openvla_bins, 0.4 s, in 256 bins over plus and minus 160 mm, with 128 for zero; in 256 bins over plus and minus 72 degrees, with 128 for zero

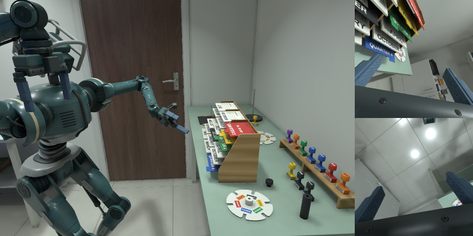R -339 -46 610, 4 94 33, 33 -33 88, 110. L 20 32 1095, 69 35 -64, -40 -55 -73, 110. Base. Camera 594, -4 -94 -33

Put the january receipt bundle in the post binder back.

128 128 128 128 128 128 255 167 151 147 108 96 132 255 128 128 128
